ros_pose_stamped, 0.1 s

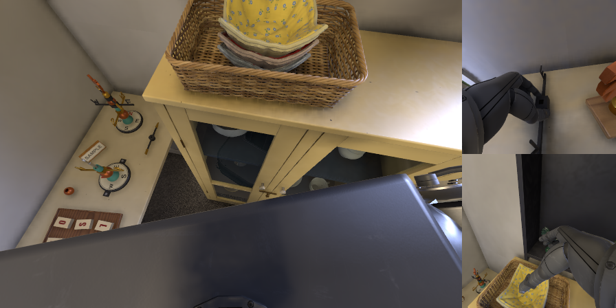R 394 -188 815, 31 59 -74, 94 -30 16, 81, tips 13 -10 103, 18 89 104, 3 90 105, -11 90 102, -24 88 86. L -122 597 12, -4 32 -95, 99 14 0, 13, tips 13 -21 104, 13 -57 105, 6 -37 59, -8 -34 53, -18 -33 48. Base. Camera 110 -10 754, 41 -8 -91, -19 -98 0
right_pose: {position: {x: 0.3942, y: -0.1877, z: 0.8146}, orientation: {x: -0.737, y: -0.574, z: -0.326, w: 0.147}}
right_gripper: {position: 0.0806}
right_thumb: {thumb_x: 0.0126, thumb_y: -0.0104, thumb_z: 0.1033}
right_index: {index_x: 0.0177, index_y: 0.0890, index_z: 0.1043}
right_middle: {middle_x: 0.0033, middle_y: 0.0896, middle_z: 0.1053}
right_ring: {ring_x: -0.0105, ring_y: 0.0899, ring_z: 0.1022}
right_little: {little_x: -0.0237, little_y: 0.0879, little_z: 0.0858}
left_pose: {position: {x: -0.1220, y: 0.5971, z: 0.0123}, orientation: {x: -0.648, y: -0.744, z: -0.109, w: 0.122}}
left_gripper: {position: 0.0130}
left_thumb: {thumb_x: 0.0131, thumb_y: -0.0212, thumb_z: 0.1043}
left_index: {index_x: 0.0131, index_y: -0.0565, index_z: 0.1049}
left_middle: {middle_x: 0.0057, middle_y: -0.0371, middle_z: 0.0595}
left_ring: {ring_x: -0.0084, ring_y: -0.0336, ring_z: 0.0532}
left_little: {little_x: -0.0175, little_y: -0.0333, little_z: 0.0476}
base: {forward: 0.0000, left: 0.0000, turn_left: 0.000}

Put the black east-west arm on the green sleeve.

right_pose: {position: {x: 0.3941, y: -0.1877, z: 0.8146}, orientation: {x: -0.737, y: -0.574, z: -0.326, w: 0.147}}
left_pose: {position: {x: -0.1219, y: 0.5972, z: 0.0257}, orientation: {x: -0.648, y: -0.744, z: -0.109, w: 0.122}}
left_gripper: {position: 0.0000}
left_thumb: {thumb_x: 0.0135, thumb_y: -0.0360, thumb_z: 0.1003}
left_index: {index_x: 0.0149, index_y: -0.0421, index_z: 0.1009}
left_middle: {middle_x: 0.0057, middle_y: -0.0371, middle_z: 0.0569}
left_ring: {ring_x: -0.0084, ring_y: -0.0336, ring_z: 0.0513}
left_little: {little_x: -0.0175, little_y: -0.0333, little_z: 0.0458}
